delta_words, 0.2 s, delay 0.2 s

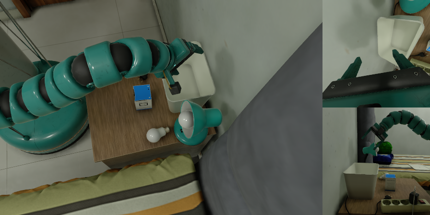R 86 606 402, 55 73 42, -66 68 -31, 90. Camera 900, 1 92 38, 100 -1 0

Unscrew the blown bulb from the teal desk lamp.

R left 7 up 7 near 45 tipaway 10 cw 10 tipright 9 close 5
